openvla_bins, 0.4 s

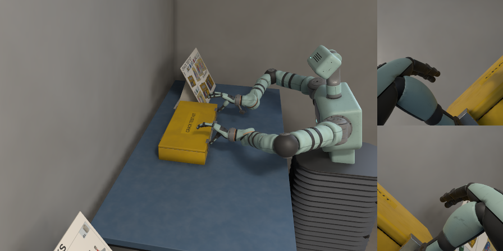R 141 -119 1912, -80 44 41, -58 -76 -30, 81, tips 13 -7 104, 18 89 104, 4 89 105. L 77 44 1622, -78 42 46, 57 78 26, 81, tips 13 9 104, 18 -89 104, 3 -89 105. Base. Camera 946, 2 -87 -49

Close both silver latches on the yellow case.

125 127 129 128 128 128 255 128 126 127 128 128 128 128 128 128 125 127 128 128 128 128 255 127 129 128 128 128 128 128 128 128 128 128 128
